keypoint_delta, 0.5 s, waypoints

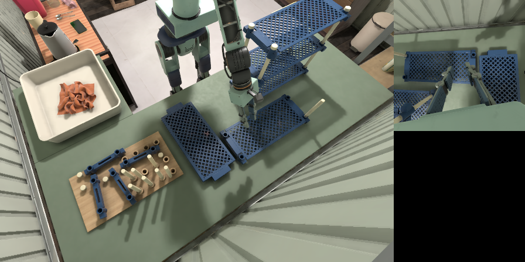R 226 714 377, 33 91 -27, -69 3 -73, 35. Base. Camera 1738, 1 91 41, 100 -1 0

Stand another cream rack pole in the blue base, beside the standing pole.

R324497442481505471458505501 B500500500
